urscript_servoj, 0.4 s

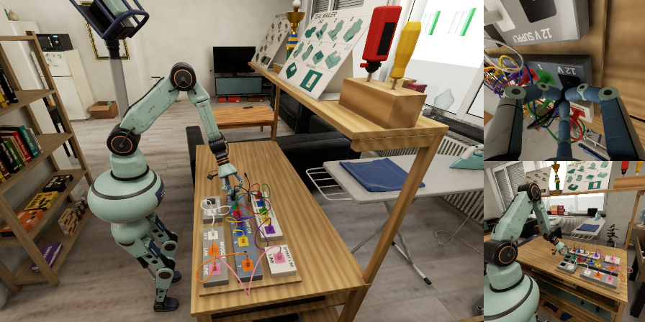R joints -5 38 123 -90 35 42, 460 -106 892, 26 -55 -79, 70 67 -24, 9, tips 0 -14 132, 8 5 132, -11 7 132. Torso joints 316. Base. Camera 358 -978 1580, 13 86 -50, 99 -15 0
servoj([-0.0802, 0.6597, 2.1439, -1.5789, 0.6157, 0.7276])
rq_move(240)
set_thumb([0.000, -0.014, 0.132])
set_index([0.008, 0.005, 0.132])
set_middle([-0.011, 0.007, 0.132])
set_torso([0.316])
set_base([0.000, 0.000, 0.0000])

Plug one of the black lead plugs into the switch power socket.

servoj([-0.0759, 0.6704, 2.1371, -1.5884, 0.6137, 0.7340])
rq_move(255)
set_thumb([0.000, -0.009, 0.128])
set_middle([-0.006, -0.001, 0.127])
